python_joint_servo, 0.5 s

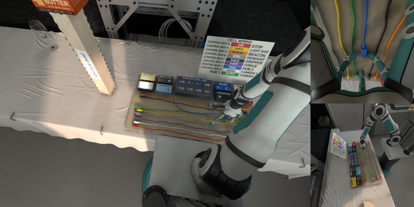R joints 25 39 124 -13 15 37, 435 -186 30, 1 -7 -100, 66 -75 6, 135, tips 0 -118 127, 110 -36 130, 13 18 147, -50 69 147, -21 -7 147. Torso joints 662. Base. Camera 5 197 870, 46 8 -88, 17 -99 0
arm.servo_j([0.428, 0.689, 2.160, -0.226, 0.261, 0.642])
arm.gripper.move(0.135)
arm.move_thumb(0.000, -0.118, 0.127)
arm.move_index(0.110, -0.036, 0.130)
arm.move_middle(0.013, 0.018, 0.147)
arm.move_ring(-0.050, 0.069, 0.147)
arm.move_little(-0.021, -0.007, 0.147)
torso.move(0.662)
base.move(0.000, 0.000, 0.000)

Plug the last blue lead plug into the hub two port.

arm.servo_j([0.411, 0.688, 2.165, -0.222, 0.259, 0.656])
arm.move_index(0.112, -0.037, 0.129)
arm.move_ring(-0.050, 0.069, 0.146)
